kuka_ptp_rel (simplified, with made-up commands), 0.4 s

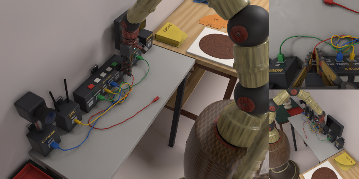R joints 14 24 24 95 3 34 -18, 601 -131 56, 6 1 -100, -4 100 1, 11. Torso joints 225. Base. Camera 49 683 910, 38 -60 -71, -85 -53 0

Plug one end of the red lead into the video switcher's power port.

PTP_REL {A1 -0.30, A2 1.51, A3 -0.52, A4 -1.82, A5 -0.16, A6 0.93, A7 0.46}
GRIP(0.1)
SET_base({forward -0.4, left 0.0, turn_left -0.01})
